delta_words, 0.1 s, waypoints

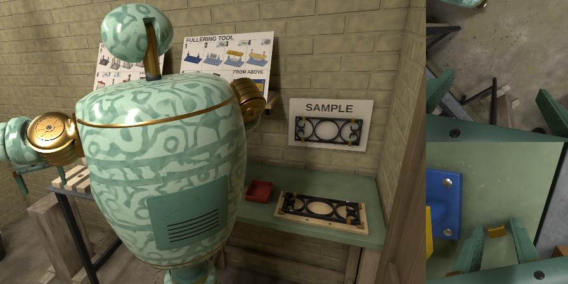R -127 727 1173, 1 100 0, -100 1 2, 35. L -628 481 795, 0 100 0, -93 0 -38, 110. Base. Camera 741, -4 42 91, 100 9 0

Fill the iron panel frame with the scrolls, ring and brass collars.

R right 0 close 35 L right 0 B500500501
